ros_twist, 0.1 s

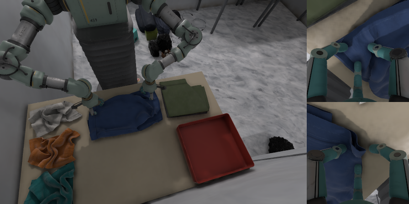R 427 -171 17, 0 0 -100, -98 18 0, 54, tips 0 -36 147, 30 18 146, -30 18 146. L 418 181 19, 0 0 -100, 100 -1 0, 49, tips 0 32 146, 28 -17 146, -28 -16 147. Base. Camera 885 30 897, -41 16 -90, 28 96 5

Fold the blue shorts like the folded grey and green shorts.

right_twist: {linear: {x: 0.002, y: 0.001, z: -0.003}, angular: {x: 0.00, y: 0.00, z: 0.00}}
right_gripper: {position: 0.055}
right_thumb: {thumb_x: 0.000, thumb_y: 0.000, thumb_z: 0.000}
right_index: {index_x: 0.000, index_y: 0.000, index_z: 0.000}
right_middle: {middle_x: 0.000, middle_y: 0.000, middle_z: 0.000}
left_twist: {linear: {x: 0.000, y: 0.000, z: 0.000}, angular: {x: 0.00, y: 0.00, z: 0.00}}
left_gripper: {position: 0.051}
left_thumb: {thumb_x: 0.000, thumb_y: 0.014, thumb_z: 0.004}
left_index: {index_x: 0.005, index_y: 0.002, index_z: 0.011}
left_middle: {middle_x: 0.000, middle_y: 0.000, middle_z: 0.000}
cmd_vel: {linear: {x: 0.000, y: 0.000}, angular: {z: 0.00}}
